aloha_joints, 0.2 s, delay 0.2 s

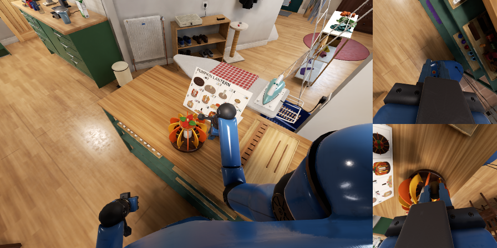R joints 13 9 112 8 -112 104, 491 -282 1047, 17 10 -98, -91 40 -12, 24. L joints -10 -31 128 0 -74 0, 322 173 949, 37 -6 -93, -18 -98 0, 22. Torso joints 823. Base. Camera 101 -22 1741, 58 -18 -80, -30 -95 0
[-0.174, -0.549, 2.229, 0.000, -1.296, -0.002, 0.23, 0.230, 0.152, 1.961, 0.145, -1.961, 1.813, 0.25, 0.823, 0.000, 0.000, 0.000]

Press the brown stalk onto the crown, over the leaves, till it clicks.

[-0.173, -0.550, 2.229, 0.001, -1.295, -0.003, 0.23, 0.074, 0.392, 1.736, 0.133, -1.953, 2.234, 0.00, 0.823, 0.000, 0.000, 0.001]
